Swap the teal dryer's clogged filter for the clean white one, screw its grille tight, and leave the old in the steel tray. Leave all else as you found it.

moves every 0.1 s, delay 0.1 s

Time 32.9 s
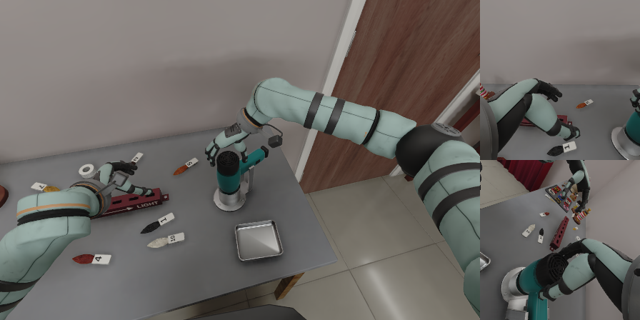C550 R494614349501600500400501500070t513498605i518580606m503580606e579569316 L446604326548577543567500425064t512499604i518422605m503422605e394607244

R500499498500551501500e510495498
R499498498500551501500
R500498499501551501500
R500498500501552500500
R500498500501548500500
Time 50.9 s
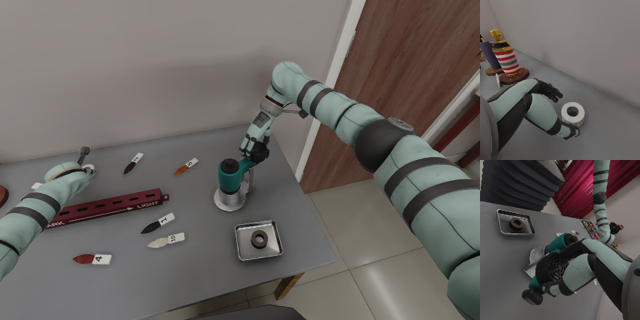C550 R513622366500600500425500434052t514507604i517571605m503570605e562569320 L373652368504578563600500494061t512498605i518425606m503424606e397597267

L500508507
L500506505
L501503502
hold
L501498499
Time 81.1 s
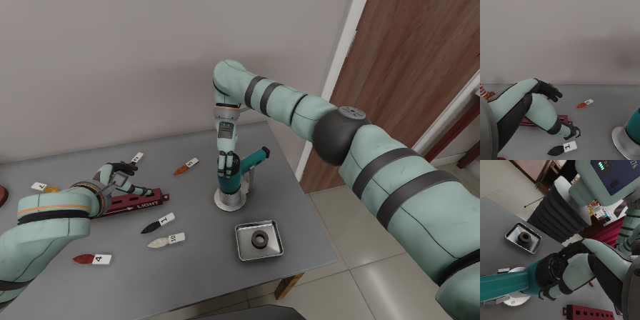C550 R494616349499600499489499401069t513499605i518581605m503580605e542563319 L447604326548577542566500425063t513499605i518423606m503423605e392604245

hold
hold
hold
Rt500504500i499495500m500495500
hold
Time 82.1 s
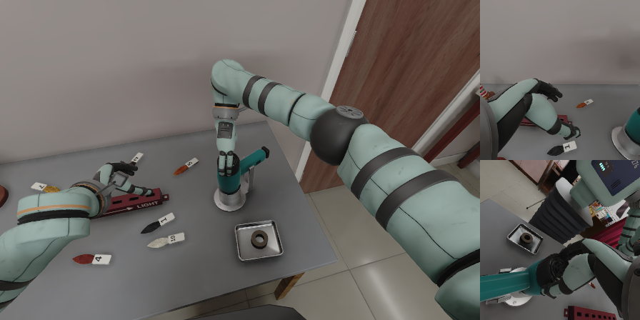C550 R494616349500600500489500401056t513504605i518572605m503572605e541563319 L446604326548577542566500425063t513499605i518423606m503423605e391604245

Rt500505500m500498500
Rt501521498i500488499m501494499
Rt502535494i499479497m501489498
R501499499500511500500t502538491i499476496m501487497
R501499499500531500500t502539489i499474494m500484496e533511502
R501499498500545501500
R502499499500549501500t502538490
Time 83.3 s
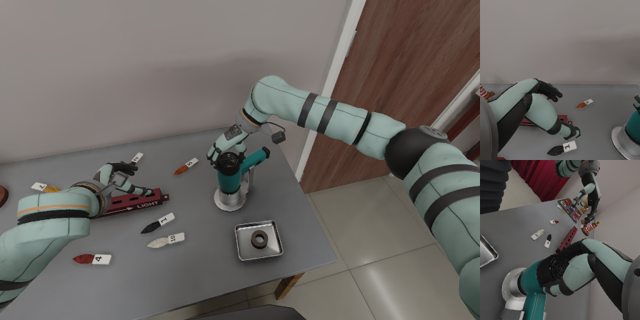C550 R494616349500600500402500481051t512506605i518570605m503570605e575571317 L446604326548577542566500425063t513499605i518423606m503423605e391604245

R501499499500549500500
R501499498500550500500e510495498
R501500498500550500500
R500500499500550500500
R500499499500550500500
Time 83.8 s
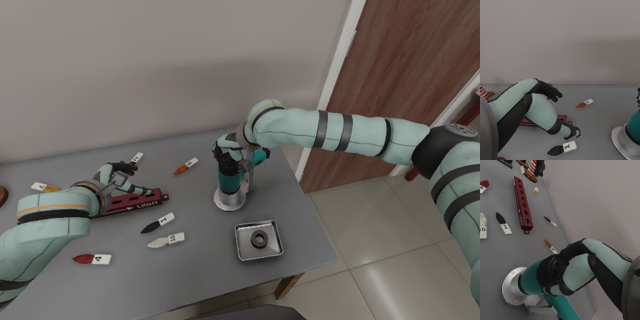C550 R494616349500600499427500568051t512507605i518570605m503570605e584568315 L446604326548577542566500425063t513499605i518423606m503423605e391604245

R501499499501543499500
R501499499501530499500
R501499499500521499500
R501499499500518499500
R501499498500517499500t504539490i499475495m501485497
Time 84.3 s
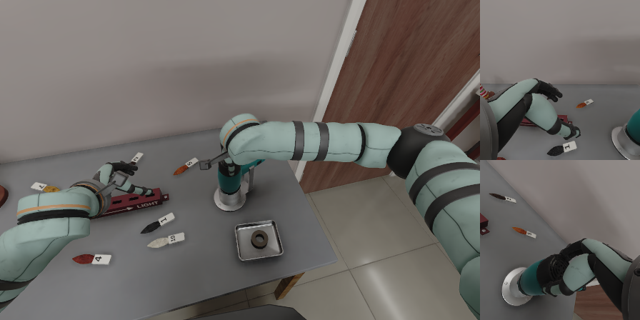C550 R494616349499600500484500599051t512506605i518570605m503570605e573570317 L446604326548577542566500425063t513499605i518423606m503423605e391604245

R501499498500517499500
R500499498500517499500
R501499498500518499500
R501499498500515499500
R501499498500510499500
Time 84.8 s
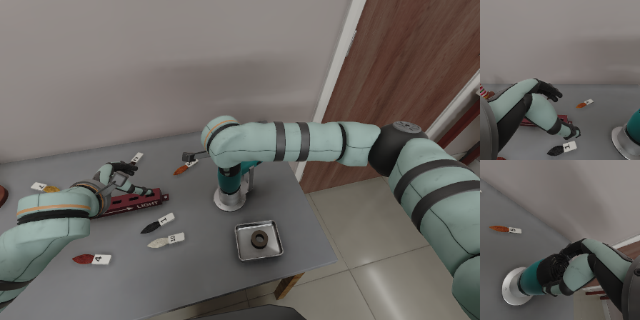C550 R494616349499600500515500599051t511507605i518570605m503571605e566570319 L446604326548577542566500425063t513499605i518423606m503423605e391604245

R501499498500507499500
R501499498500506499500t506539490
R501499498500506499500
R501499498500506499500
R501499498500509499500
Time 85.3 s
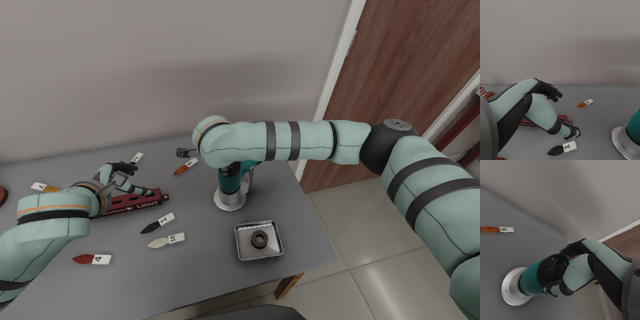C550 R494616349500600500526500597051t511507605i518570605m503571605e563569319 L446604326548577542566500425063t513499605i518423606m503423605e391604245

R501499498500514499500t507539489
R501499498500514500500
R501499498500510500500
R501498499500495500500
hold
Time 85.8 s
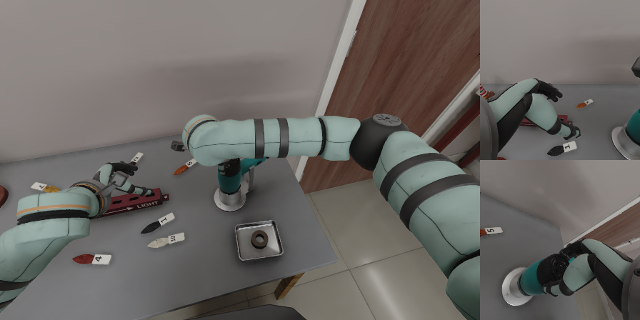C550 R494616349499600500542500591051t512507604i519570605m504571605e559567320 L446604326548577542566500425063t513499605i518423606m503423605e392604245

hold
hold
hold
hold
R501498498500502499500
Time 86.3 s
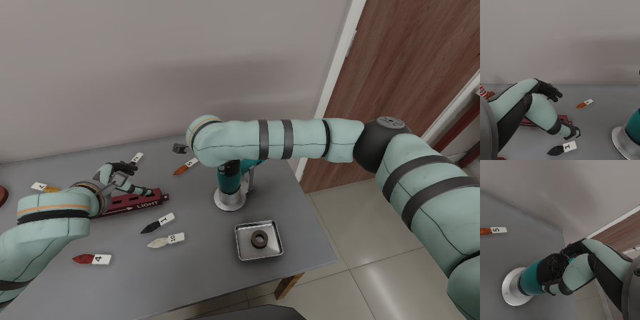C550 R494616349499600500536500593051t515507605i518570605m503570605e561568319 L446604326548577542566500425063t513499605i518423606m503423605e391604245

R501498498500507500500
R501498499500512500500
R501498498500514500500
R501498497500514500500
R499499495500510500500t509538490i497474494m499482496e486477504
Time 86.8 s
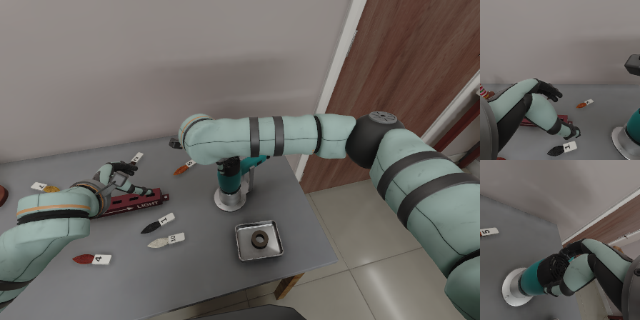C550 R494616349500600501551500586051t509508604i520570605m505572606e557566320 L447604326548577542566500425063t513499605i518423606m503423605e392604245

R502498498500496500500e503503499
Rt514537490i496473494
hold
hold
Rt512538490
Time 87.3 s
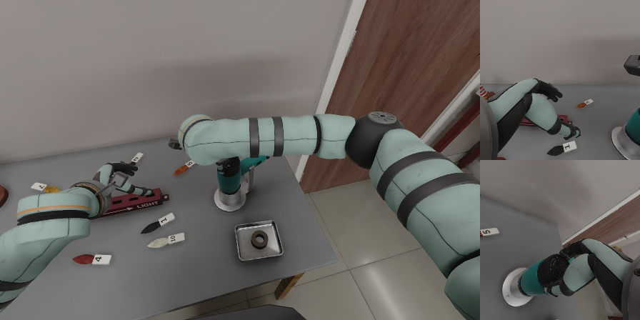C550 R494616349500600501548499587051t510508604i519570605m504572606e557566320 L446604326548577542566500425063t513499605i518423606m503423605e391604245

R501498498500500500500
hold
R502498498
Rt512538489m500483496
Rt509528495i498481497m500488497
R502498498t503508500i499494500m500496500
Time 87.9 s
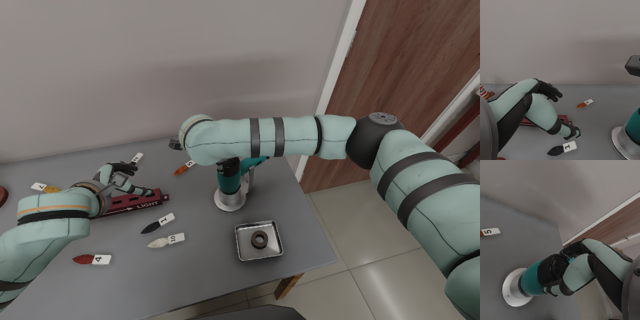C550 R494616349500600501547499588051t511507604i518570605m504571606e557567320 L446604326548577542566500425063t513499605i518423606m503423605e392604245

R502498498500503500500t500499500i500501500m500501500
R502498498500502500500t500499500i500501500m500501500
Rt501499500i499502500m500502500
R502498498500500500500t501498500i499502500m500502500
Rt501494499i499506500m499506500
R502499499500499500500t501490499i499512499m499512499
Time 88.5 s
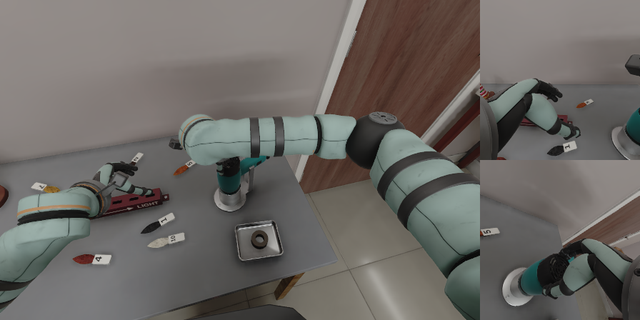C550 R494616349499600501547500588057t511505604i519574606m504575606e557566320 L446604326548577542566500425063t513499605i518423606m503423605e391604245

Rt501489499i499515498m500513499
R501498499500499500500t501493500i500508499m500507499
R501497499500499500500t501498501i500501501m500501500
R501494499i500496501m500497500
R501488499
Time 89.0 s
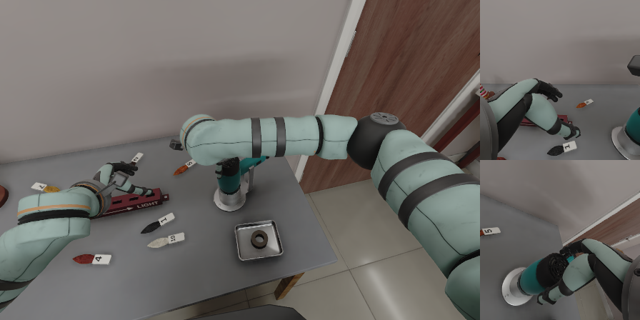C550 R494616349500600501546500589081t512493604i518587604m503587605e558567320 L446604326548577542566500425063t513499605i518423606m503423605e391604245

R502482499
R504477498501499500500
R507472495503497501500
R512470491506495503500
R518474488509492504500e529492499
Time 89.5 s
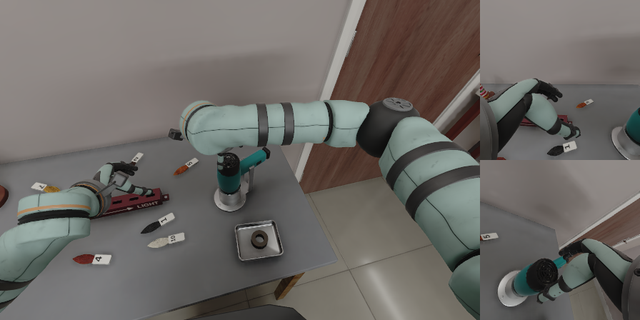C550 R495606348499600503544498590078t512494605i518584605m503584605e560559321 L446604326548577542566500425063t513499605i518423606m503423605e391604245

R521479486512490505500e534501495
R522481485513490506500e537506492
R523481485513490506500e537505490
R523483485513489505500e538504488
R520484487512490504500
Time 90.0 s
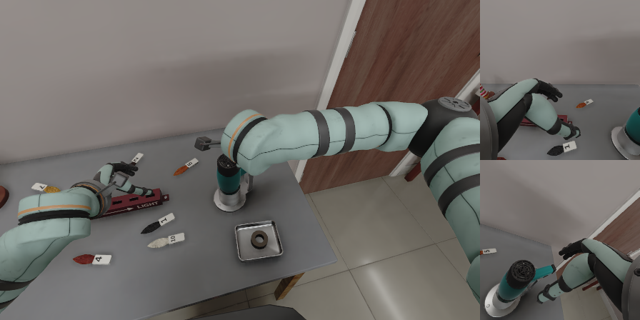C550 R506594342486596524528481594077t512494605i518584605m503584605e579558319 L446604326548577542566500425063t513499605i518423606m503423605e391605245

R512490492507494503500
hold
hold
hold
hold
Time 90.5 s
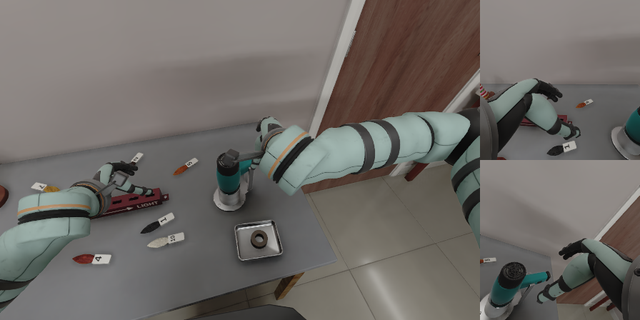C550 R511590339479592533520472594077t512494605i518584605m503584605e589559315 L446604326548577542566500425063t513499605i518423606m503423605e391604245

hold
R500498499
hold
hold
R500499499
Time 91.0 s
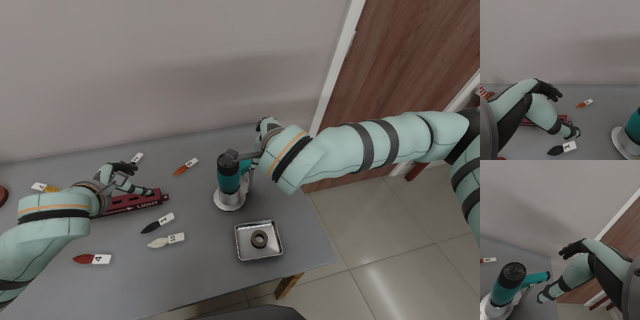C550 R511590339479592532520472594077t512494605i518584605m503584605e589559315 L446604326548577542566500425063t513499605i518423606m503423605e391604245

hold
hold
hold
hold
hold
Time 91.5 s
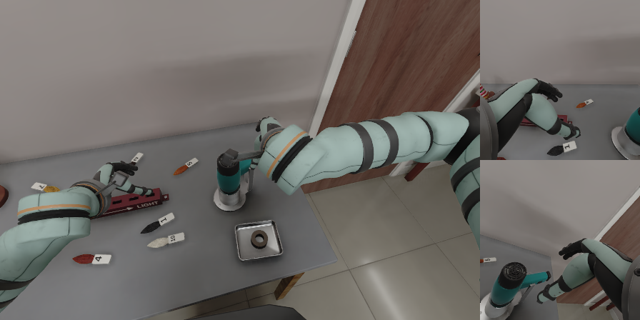C550 R511590339479592532520472594077t512494605i518584605m503584605e589559315 L446604326548577542566500425063t513499605i518423606m503423605e391604245

done
